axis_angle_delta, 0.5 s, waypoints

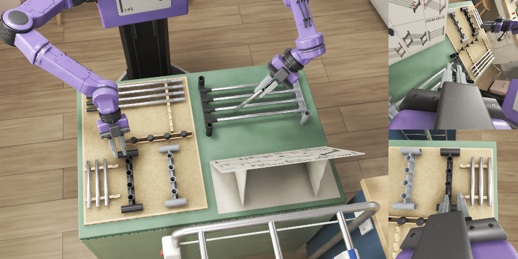R 640 -187 93, 57 0 -82, 11 -99 7, 19. L 603 294 238, 16 -69 -70, -70 -58 41, 11. Base. Camera 1274 -91 1357, -46 12 -88, 23 97 1

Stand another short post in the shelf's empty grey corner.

right position: 3.5 -6.4 -2.6; rotation: -0.16 0.49 -0.86 13.9
left position: 2.1 16.2 2.7; rotation: 0.83 -0.24 0.50 26.2; gripper: 0.0
base: 0.0 0.0 0.0
